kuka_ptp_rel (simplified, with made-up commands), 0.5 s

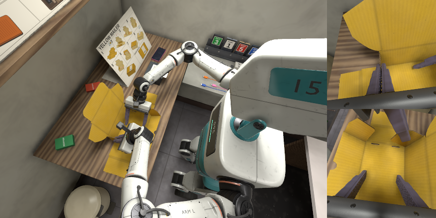R joints 88 32 -99 90 -74 55 -38, 496 -26 19, 1 48 -88, 100 -2 0, 88. L joints 114 22 -126 111 -118 58 101, 545 93 60, 58 -1 -81, -1 -100 0, 3. Torso joints 340. Base. Camera 318 277 874, 5 -47 -88, -96 -28 9

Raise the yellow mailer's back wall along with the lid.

R: PTP_REL {A1 0.04, A2 -0.05, A3 0.01, A4 -0.04, A5 0.03, A6 0.05, A7 0.03}
R: GRIP(88.2)
L: PTP_REL {A1 -1.10, A2 -0.38, A3 -0.78, A4 4.15, A5 -7.77, A6 3.17, A7 7.73}
L: GRIP(3.2)
